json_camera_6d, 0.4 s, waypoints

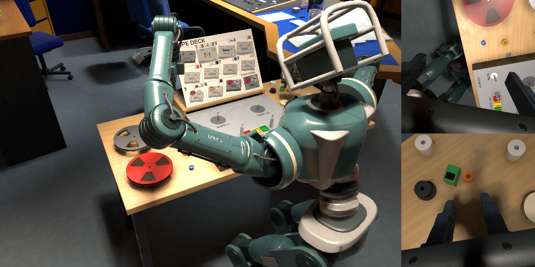R 474 -257 1652, 12 32 94, 99 -7 -10, 35. L -90 -115 952, 2 81 58, 0 -58 81, 110. Base. Camera 838, -2 -81 -59
{"right": {"position": [0.474, -0.257, 1.652], "rotation": [-0.036, -0.945, 0.326, 0.993, -0.071, -0.099], "gripper": 0.035}, "left": {"position": [-0.090, -0.115, 0.952], "rotation": [-1.000, 0.017, 0.006, -0.005, -0.583, 0.812], "gripper": 0.110}, "base": [0.000, 0.000, 0.000]}

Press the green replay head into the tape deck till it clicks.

{"right": {"position": [0.443, -0.271, 1.675], "rotation": [0.205, -0.971, 0.125, 0.950, 0.166, -0.264], "gripper": 0.035}, "left": {"position": [-0.090, -0.115, 0.952], "rotation": [-1.000, 0.017, 0.007, -0.005, -0.583, 0.812], "gripper": 0.110}, "base": [0.000, 0.000, 0.000]}
